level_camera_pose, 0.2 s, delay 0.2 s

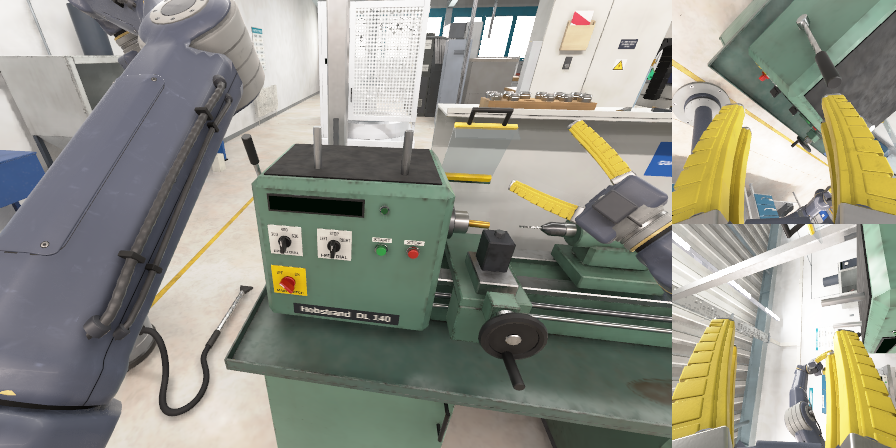R 344 151 491, -45 -34 82, -51 85 7, 93. L -292 126 661, 37 91 21, 58 -40 71, 76. Camera 719, 0 49 87, 100 0 0
R586538373455466582449585507093 L427532415537591521558460571076

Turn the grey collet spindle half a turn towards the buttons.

R592548380490465593460587528089 L430533420540587527545455577071
